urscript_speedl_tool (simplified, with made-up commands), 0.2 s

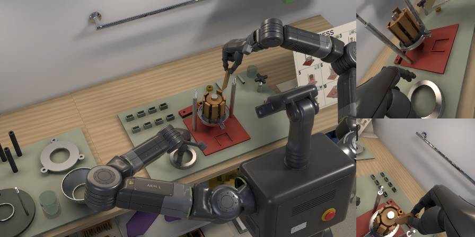R 166 1147 1267, -14 99 -8, -77 -6 63, 0, tips 16 37 125, 16 55 126, 6 44 65, -10 42 57, -22 41 52. L 6 1384 1091, 0 100 1, -26 1 -97, 96, tips 15 12 123, 23 -106 124, 6 -106 125, -10 -40 66, -21 -39 59. Base. Camera 1434, -1 74 67, 100 1 0

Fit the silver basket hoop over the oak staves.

right: speedl(in_tool([0.016, 0.097, 0.043, 0.11, -0.20, 1.15]), a=5)
right: rq_move(255)
right: set_thumb([0.000, 0.000, 0.000])
right: set_index([0.000, 0.000, 0.000])
right: set_middle([0.000, 0.000, 0.000])
right: set_ring([0.000, 0.000, 0.000])
right: set_little([0.000, 0.000, 0.000])
left: speedl(in_tool([0.000, 0.000, 0.000, 0.00, 0.00, 0.00]), a=5)
left: rq_move(0)
left: set_thumb([0.000, 0.000, 0.000])
left: set_index([0.000, 0.000, 0.000])
left: set_middle([0.000, 0.000, 0.000])
left: set_ring([0.000, 0.000, 0.000])
left: set_little([0.000, 0.000, 0.000])
set_base([0.000, 0.000, 0.00])
